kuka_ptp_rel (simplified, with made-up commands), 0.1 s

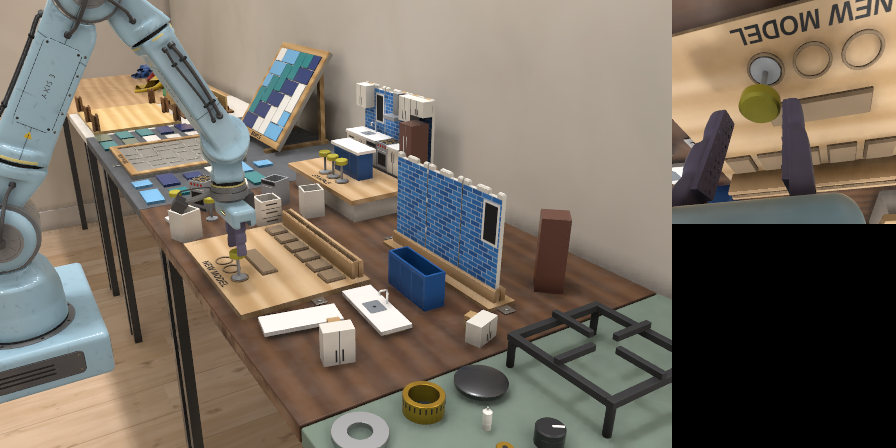R joints 4 22 -1 129 -8 34 -14, 437 -31 84, 0 0 -100, 0 100 0, 39. Torso joints 527. Base. Camera 88 -1099 568, 44 82 -38, 88 -48 -2

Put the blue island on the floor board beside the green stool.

PTP_REL {A1 0.91, A2 -0.35, A3 0.50, A4 -1.14, A5 -0.83, A6 1.60, A7 -2.49}
